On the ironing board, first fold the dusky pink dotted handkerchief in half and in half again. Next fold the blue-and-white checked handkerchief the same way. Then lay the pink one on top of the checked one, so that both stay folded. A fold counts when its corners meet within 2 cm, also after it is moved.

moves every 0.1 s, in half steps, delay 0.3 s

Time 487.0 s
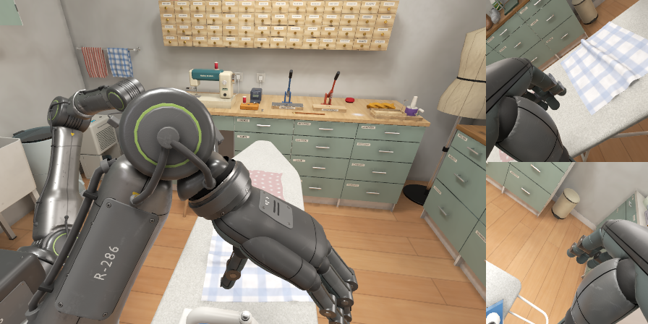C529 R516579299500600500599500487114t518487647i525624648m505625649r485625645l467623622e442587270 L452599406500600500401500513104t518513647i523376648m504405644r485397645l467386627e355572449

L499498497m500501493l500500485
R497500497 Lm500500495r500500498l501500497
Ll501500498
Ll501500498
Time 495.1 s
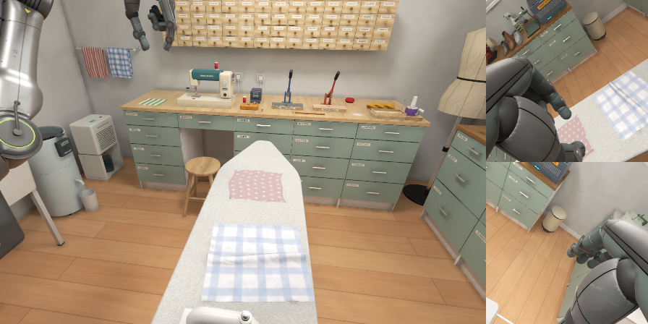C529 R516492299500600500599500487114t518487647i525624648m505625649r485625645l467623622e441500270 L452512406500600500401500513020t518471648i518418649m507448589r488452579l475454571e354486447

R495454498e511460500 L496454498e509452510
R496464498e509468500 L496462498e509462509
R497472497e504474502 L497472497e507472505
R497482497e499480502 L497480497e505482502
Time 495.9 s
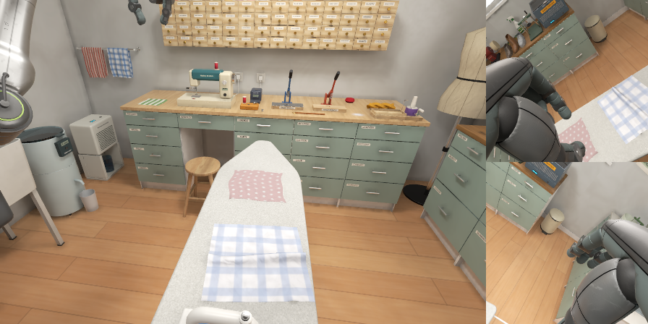C529 R516479299500600500599500487114t518487647i525624648m505625649r485625645l467623622e443488270 L452500406500600500401500513020t518471648i518418649m507448589r488452579l475454571e354472449

hold
L496498498
L500500500500502500500
L503504503
R495498498 L509508509500506500500
R495498498 L516512514502508501500
L521518518502510501500
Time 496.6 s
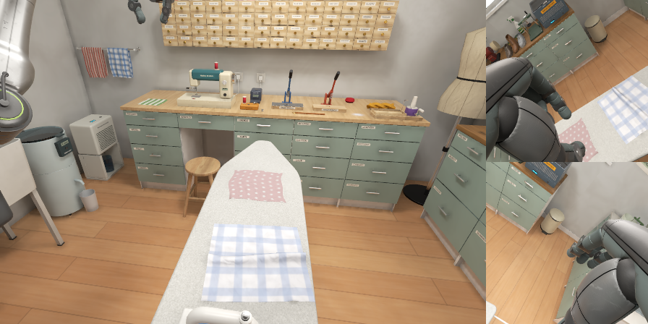C529 R516479299500600500599500487114t518487647i525624648m505625649r485625645l467623622e442487270 L452499406500600500401500513020t518471648i518418649m507448589r488452579l475454571e354471449

L528522521502510501500
L531528525502512501500
L536536527502514501500
L541542531502516501500
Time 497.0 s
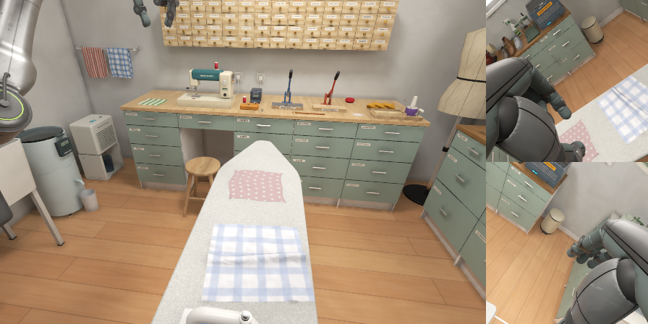C529 R516479299500600500599500487114t518487647i525624648m505625649r485625645l467623622e442487270 L454501408499600500401499516020t518471648i518418649m507448589r488452579l475454571e357473451

L546550535503518499500
L548556539501520498500
L551564542501520498500
L553572543500520500500
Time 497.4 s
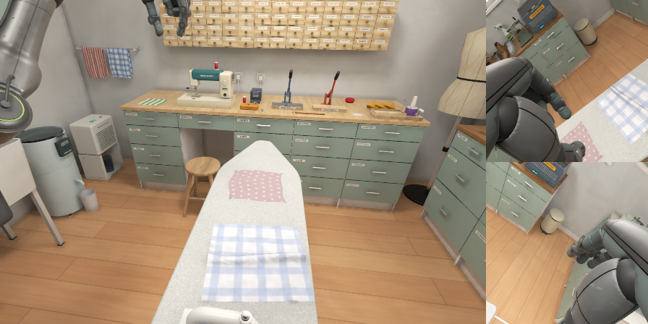C529 R516479299500600500599500487114t518487647i525624648m505625649r485625645l467623622e443487270 L460507412499600501403498523020t518471648i518418649m507448589r488452579l475454571e363478456

L555580544502520501500
L555588544503520499500
L552594545501522498500
L552604545501522498500e558600541
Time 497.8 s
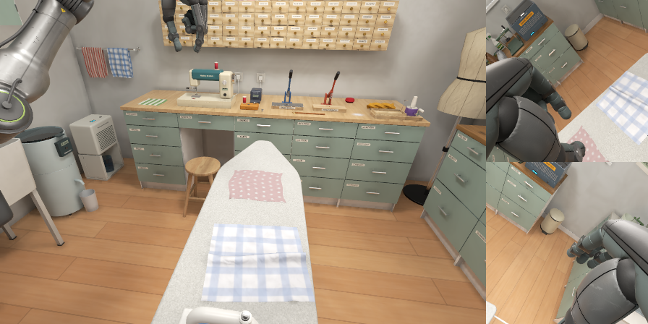C529 R516479299500600500599500487114t518487647i525624648m505625649r485625645l467623622e443488270 L468516419499600501406499534020t518471648i518418649m507448589r488452579l475454571e373489464

L551612547501522498500e553600534
L548620545501520498500
L541624540501520498500
L538628539501518498500
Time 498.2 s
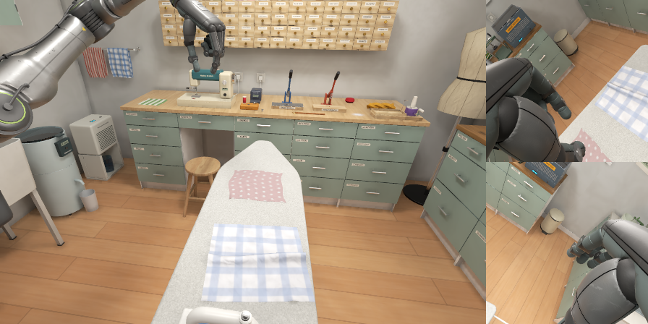C529 R516479299500600500599500487114t518487647i525624648m505625649r485625645l467623622e443488270 L478530426499600501410499545020t518471648i518418649m507448589r488452579l475454571e382503471

L532632536501518498500
L530636535501518498500
L524638530501518498500
L519638526500516500500
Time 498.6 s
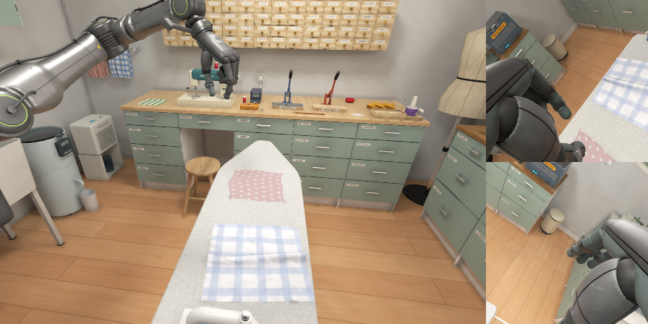C529 R516479299500600500599500487114t518487647i525624648m505625649r485625645l467623622e442488270 L486550433499600501416499554020t518471648i518418649m507448589r488452579l475454571e388517475

L514634522500516500500
L510632517500514500500
L505628513501514498500
L501624512501512498500
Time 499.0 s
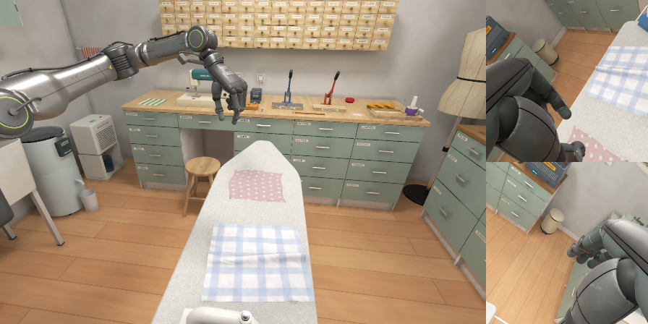C529 R516479300500600500599500487114t518487647i525624648m505625649r485625645l467623622e442488270 L491571439500600501421499562020t518471648i518418649m507448589r488452579l475454571e392535478

L497616507501512498500
L494610504500510500500
L493600501500510500500
L491590500500508500500
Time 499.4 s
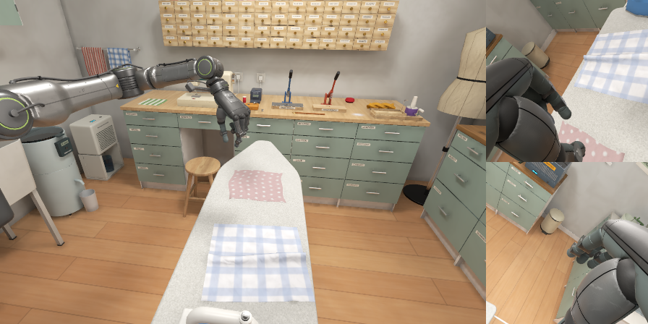C529 R516479299500600500599500487114t518487647i525624648m505625649r485625645l467623622e443488270 L493592442500600501426500568020t518471648i518418649m507448589r488452579l475454571e394552478

L491580500500508500500
L490568498500506500500
L490558498500506500500
L491544496
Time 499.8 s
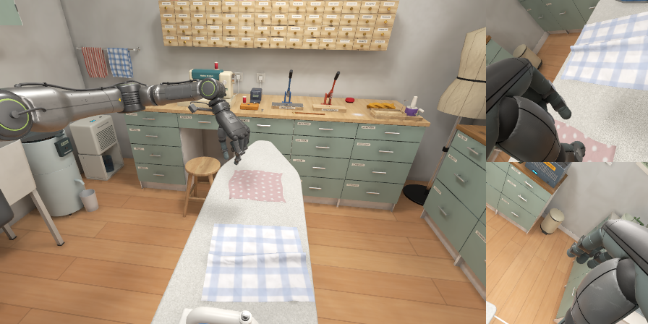C529 R516479299500600500599500487114t518487647i525624648m505625649r485625645l467623622e443488270 L492609442500600500430500572020t518471648i518418649m507448589r488452579l475454571e394565477

L492532499
L495518498500502500500
hold
hold
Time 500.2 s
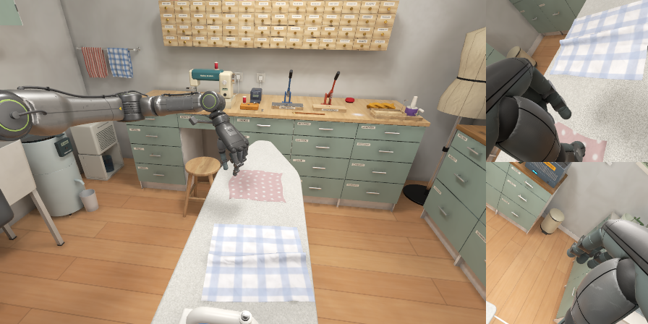C529 R516479299500600500599500487114t518487647i525624648m505625649r485625645l467623622e442487270 L491619442500600500433500574020t518471648i518418649m507448589r488452579l475454571e393573475

hold
L498500499
L504512506
L514526513
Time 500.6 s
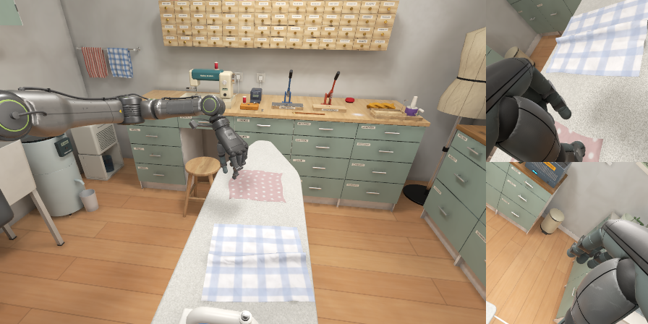C529 R516479299500600500599500487114t518487647i525624648m505625649r485625645l467623622e442487270 L491622442500600500433500575020t518471648i518418649m507448589r488452579l475454571e393575475

L524544524
L533556530
L533556530501500498500
L526548525
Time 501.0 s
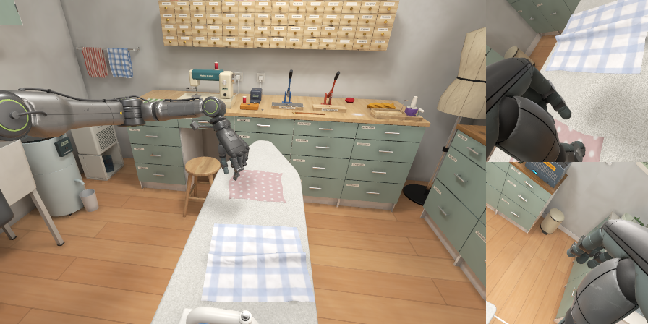C529 R516479299500600500599500487114t518487647i525624648m505625649r485625645l467623622e442487270 L492624444500600500433500575020t518471648i518418649m507448589r488452579l475454571e394577474

L515530515
L506514507
hold
hold
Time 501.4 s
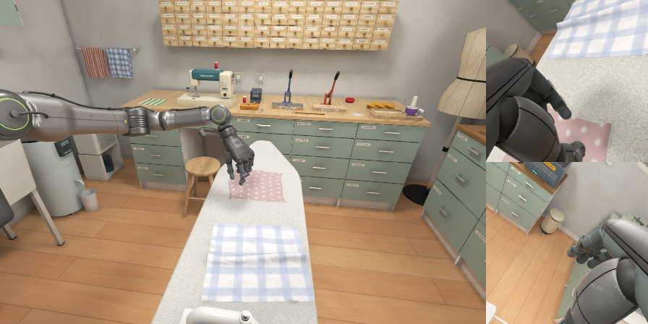C529 R516479300500600500599500487114t518487647i525624648m505625649r485625645l467623622e442487270 L497633448500600500433500575020t518471648i518418649m507448589r488452579l475454571e399585470

hold
hold
L492510492500490500500
L486524487500482500500
L481536483500478500500
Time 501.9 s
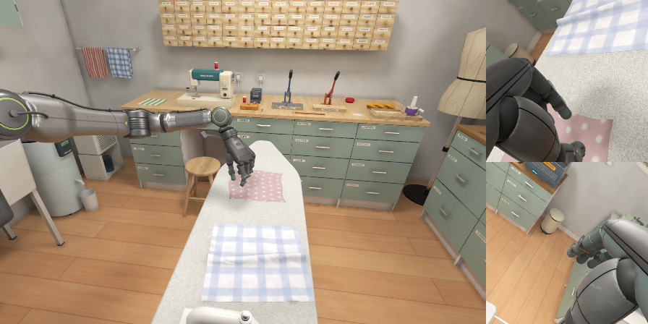C529 R516479299500600500599500487114t518487647i525624648m505625649r485625645l467623622e443488270 L498635449500600500434500575020t518471648i518418649m507448589r488452579l475454571e400586469

L483538484500480500500
L488536488501486498500
L492530492
L495520496
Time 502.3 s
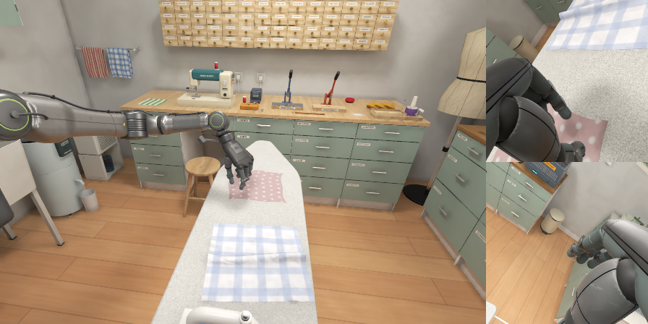C529 R516479299500600500599500487114t518487647i525624648m505625649r485625645l467623622e442487270 L497639448500600500428500569020t518471648i518418649m507448589r488452579l475454571e397588469

L496510498500498500500
hold
hold
hold
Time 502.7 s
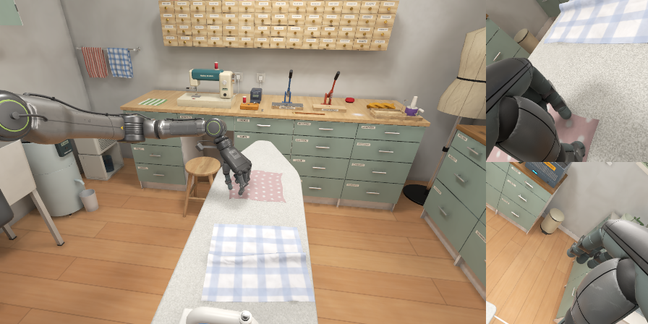C529 R516479299500600500599500487114t518487647i525624648m505625649r485625645l467623622e442487270 L496643447500600500424500565020t518471648i518418649m507448589r488452579l475454571e394591468

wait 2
L498500499
L498502499
L499504497
L497504497
L497504497
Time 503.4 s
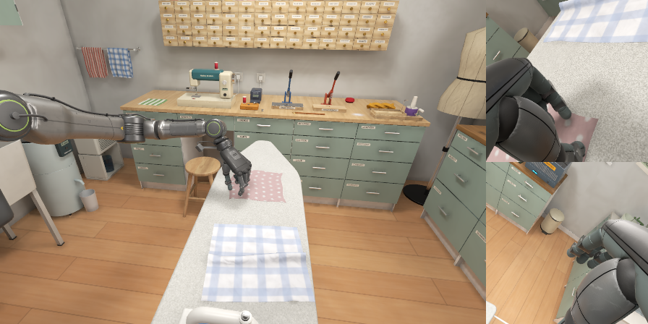C529 R516479299500600500599500487114t518487647i525624648m505625649r485625645l467623622e442487270 L495644447500600500424500565020t518471648i518418649m507448589r488452579l475454571e394592468

L496504498
L498506499
hold
hold
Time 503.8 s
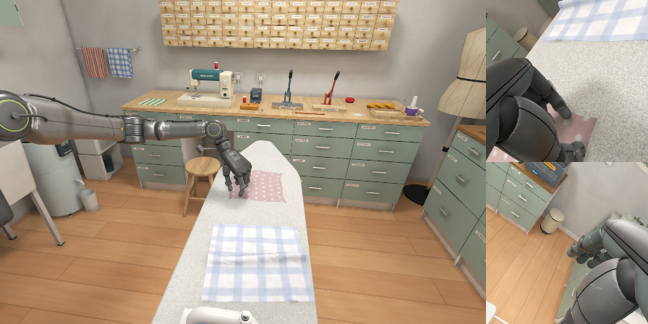C529 R516479299500600500599500487114t518487647i525624648m505625649r485625645l467623622e442487270 L496645446500600500424500565020t518471648i518418649m507448589r488452579l475454571e394593468

hold
L496498498
L496500498
hold
L496502498
Li500500501
